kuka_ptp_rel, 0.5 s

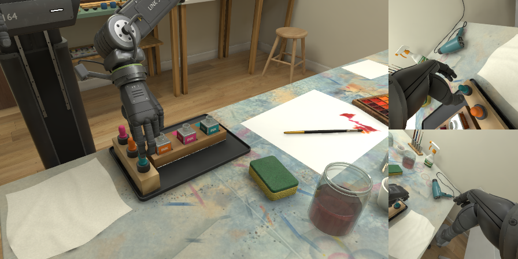R joints 126 38 -112 100 85 -68 63, 570 -142 348, 0 0 -100, 100 0 0, 81, tips 13 -10 103, 18 89 104, 3 90 105, -11 90 102, -24 88 86. L joints 89 20 -106 86 53 -57 73, 605 18 110, 1 0 -100, -99 17 -1, 42, tips 13 -12 105, 20 -66 106, 5 -66 105, -8 -34 55, -18 -32 50. Torso joints 671. Base. Camera 1001 -169 442, -64 52 -57, 63 77 -1

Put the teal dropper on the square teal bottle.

L: PTP_REL {A1 -2.27, A2 -0.61, A3 -0.58, A4 -1.63, A5 -2.14, A6 1.45, A7 0.70}
L: GRIP(41.9)
